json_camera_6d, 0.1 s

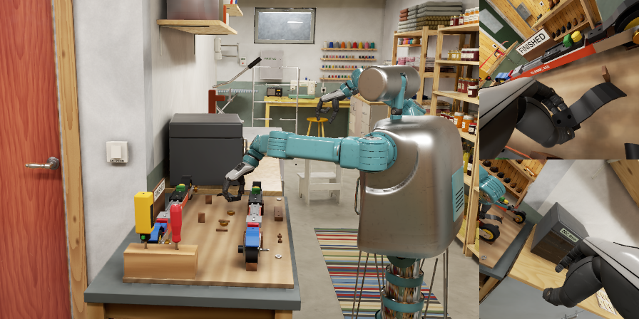R 361 -173 2147, -18 95 26, -93 -25 26, 21, tips 15 22 125, 15 72 126, 6 44 74. L -22 144 1935, -4 97 25, 81 -11 57, 29, tips 15 -23 125, 25 -67 125, 7 -69 125. Base. Camera 1495, 1 -98 -21
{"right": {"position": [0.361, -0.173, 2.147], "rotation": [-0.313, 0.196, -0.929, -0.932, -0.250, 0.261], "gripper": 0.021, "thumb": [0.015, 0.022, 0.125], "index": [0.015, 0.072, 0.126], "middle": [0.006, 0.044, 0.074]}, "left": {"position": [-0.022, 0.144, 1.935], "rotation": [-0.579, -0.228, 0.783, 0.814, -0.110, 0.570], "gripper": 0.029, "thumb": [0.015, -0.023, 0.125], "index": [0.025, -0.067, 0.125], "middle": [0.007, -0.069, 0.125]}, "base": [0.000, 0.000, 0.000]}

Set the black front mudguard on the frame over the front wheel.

{"right": {"position": [0.361, -0.173, 2.147], "rotation": [-0.313, 0.197, -0.929, -0.932, -0.250, 0.261], "gripper": 0.022, "thumb": [0.016, 0.021, 0.125], "index": [0.015, 0.072, 0.126], "middle": [0.006, 0.044, 0.074]}, "left": {"position": [-0.019, 0.109, 1.928], "rotation": [-0.489, -0.286, 0.824, 0.871, -0.112, 0.479], "gripper": 0.015, "thumb": [0.019, -0.061, 0.109], "index": [0.022, -0.046, 0.118], "middle": [0.006, -0.050, 0.117]}, "base": [0.000, 0.000, 0.000]}
